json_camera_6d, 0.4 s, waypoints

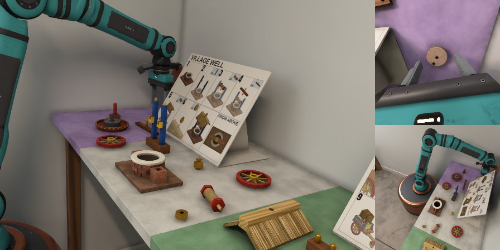R -113 -88 1454, -8 95 29, -63 -27 73, 79. Camera 396, 8 -95 -29
{"arm": {"position": [-0.113, -0.088, 1.454], "rotation": [-0.773, 0.121, -0.622, -0.629, -0.272, 0.728], "gripper": 0.079}}

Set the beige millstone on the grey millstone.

{"arm": {"position": [-0.113, -0.066, 1.461], "rotation": [-0.769, 0.127, -0.627, -0.635, -0.272, 0.723], "gripper": 0.070}}
